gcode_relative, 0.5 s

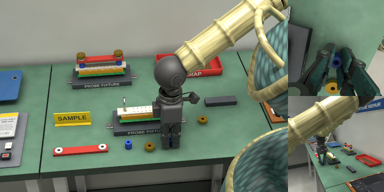R 560 -100 23, 0 0 -100, -87 50 0, 15. Camera -243 524 963, 66 -44 -61, -57 -82 -3

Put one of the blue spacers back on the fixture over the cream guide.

G91 G1 X8.1 Y-3.0 Z42.1 A0.0 B0.0 C0.0 S10.2
